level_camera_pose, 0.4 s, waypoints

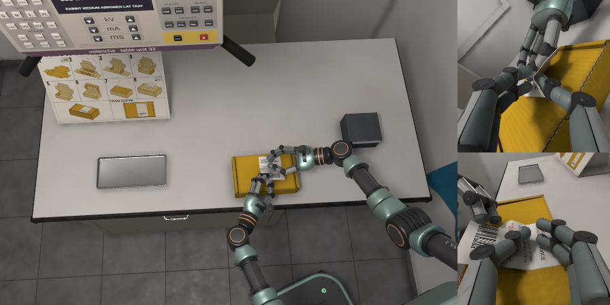R 160 1345 444, -94 35 0, 2 6 100, 6, tips 0 -12 146, 12 11 146, -12 10 146. L 144 1331 380, 45 16 88, 58 70 -42, 2, tips 0 9 145, 12 -10 146, -12 -9 146. Base. Camera 2234, 1 94 33, 100 -1 0
R540836361406535500502506600006t500500500i500500500m500500500 L536833345545516588558570458002t500500500i500500500m500500500 B500500500

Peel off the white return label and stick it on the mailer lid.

R540838361407536499502507600009m500507503 L536833345545516588558569458025t500516501i500493500m500492500
